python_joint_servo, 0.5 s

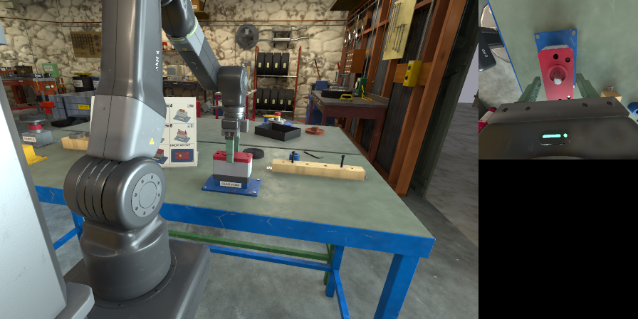R joints 9 23 102 0 55 82, 436 -124 112, 0 0 -100, 100 -2 0, 72. Torso joints 449. Base. Camera -264 -262 367, 92 15 -36, 17 -98 2
arm.servo_j([0.154, 0.408, 1.775, 0.002, 0.960, 1.438])
arm.gripper.move(0.072)
torso.move(0.449)
base.move(0.000, 0.000, 0.000)

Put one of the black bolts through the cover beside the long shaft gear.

arm.servo_j([0.179, 0.325, 1.637, 0.005, 1.179, 1.276])
arm.gripper.move(0.068)
